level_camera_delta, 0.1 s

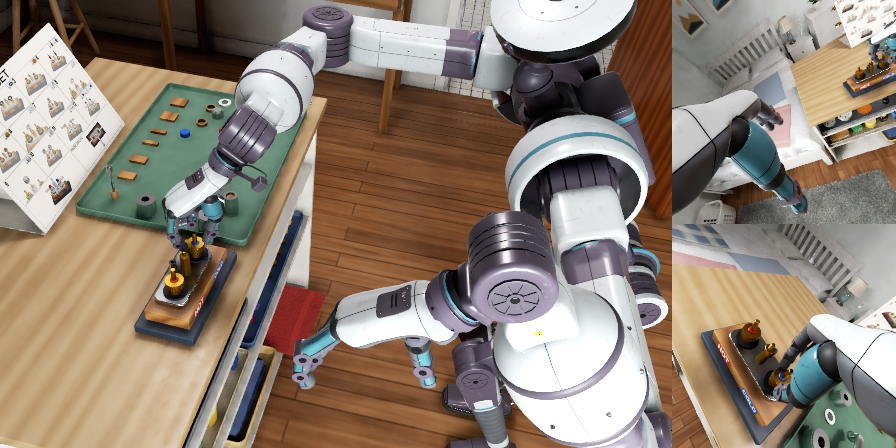R -216 980 978, 0 100 0, -95 0 -31, 15, tips 18 33 154, 26 82 155, 9 55 87. L 83 698 488, -1 100 0, 100 1 -6, 119, tips 21 14 152, 30 -130 154, 6 -130 154. Camera 1927, 4 68 73, 100 -6 0

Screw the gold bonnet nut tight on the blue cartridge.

R500500500500500500501t503498500i497503500m500500500 L500500500500500500500
